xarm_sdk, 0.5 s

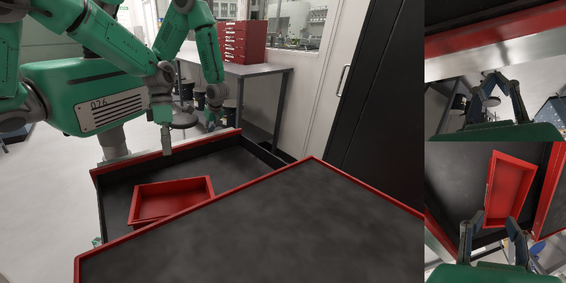R 385 -53 167, 22 -25 -94, 62 -71 34, 42. L 316 299 64, -28 15 -95, -48 -88 1, 0. Base. Camera 778 -427 486, -46 74 -49, 85 52 -1
right.set_servo_cartesian([384.8, -52.7, 167.0, 160.3, 0.0, 41.4])
right.set_gripper_position(307)
left.set_servo_cartesian([316.2, 298.7, 63.9, 179.6, 18.7, -28.9])
left.set_gripper_position(0)
base.move(0.0, 0.0, 0.0)

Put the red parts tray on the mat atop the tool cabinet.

right.set_servo_cartesian([388.8, -49.1, 98.4, 159.8, -0.1, 43.0])
left.set_servo_cartesian([316.3, 299.0, 56.6, 179.7, 18.6, -28.9])
base.move(0.0, -0.2, 0.0)
